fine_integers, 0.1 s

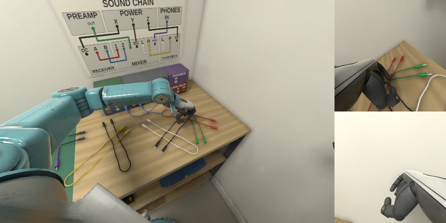R 524 -276 241, 67 47 -58, 71 -63 31, 11, tips 18 29 106, 18 65 107, 6 44 74. L 532 142 68, -4 -10 -99, -89 46 -1, 12, tips 17 -28 107, 18 -65 107, 6 -43 74. Base. Head 28 45. Camera 153 38 512, 62 33 -71, 47 -88 0
52435,-27557,24140,-23707,-12989,-13881,1078,1752,2871,10601,1751,6543,10739,626,4354,7425,53203,14237,6796,15907,-26063,1058,1153,1728,-2773,10653,1779,-6531,10745,577,-4320,7428,0,0,0,4899,7854

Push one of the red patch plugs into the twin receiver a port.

52423,-27550,24111,-23702,-12990,-13879,1135,1751,2852,10609,1746,6550,10735,622,4342,7475,55017,11772,6422,17219,-24039,2851,1137,1683,-2778,10631,1775,-6555,10720,569,-4327,7446,0,-4,0,4881,7856
